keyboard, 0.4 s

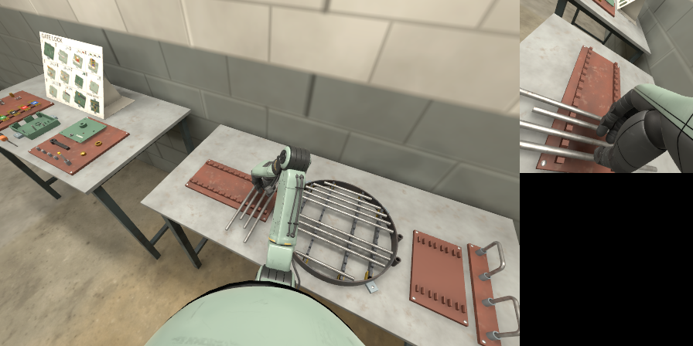R 21 681 509, 9 100 -2, -68 8 73, 15, tips 19 39 149, 30 73 150, 9 73 150, -13 48 80. Head -3 49. Camera 774, 0 75 66, 100 0 0

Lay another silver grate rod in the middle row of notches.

> a47 f14 w39 k4 q15 l1 x1
